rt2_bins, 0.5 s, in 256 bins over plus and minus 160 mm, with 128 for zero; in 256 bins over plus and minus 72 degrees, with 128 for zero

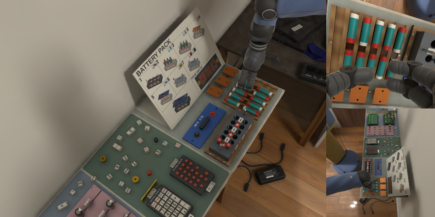R 811 -209 103, -10 12 -99, -63 76 16, 19, tips 0 -22 158, 15 20 160, -15 20 160. Base. Camera 227 318 1092, 53 -15 -83, -40 -91 -9

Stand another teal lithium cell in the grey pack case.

0 163 90 92 129 129 113 222 128 128 128 128 128 128 128 128 128 128 128 128
